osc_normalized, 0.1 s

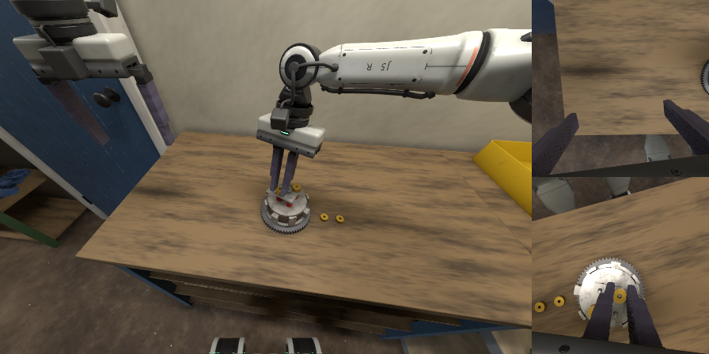R 441 -34 120, -17 10 -98, 53 85 -1, 18. L 463 269 252, 0 0 -100, 0 -100 0, 128. Base. Head 0 46. Camera 151 0 457, 70 0 -72, 0 -100 0

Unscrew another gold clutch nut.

[0.000, -0.009, 0.000, 0.005, 0.000, 0.358, 0.99, 0.000, 0.000, 0.000, 0.000, 0.000, 0.000, -1.00, 0.000, 0.000, 0.000, 0.000, 0.000]
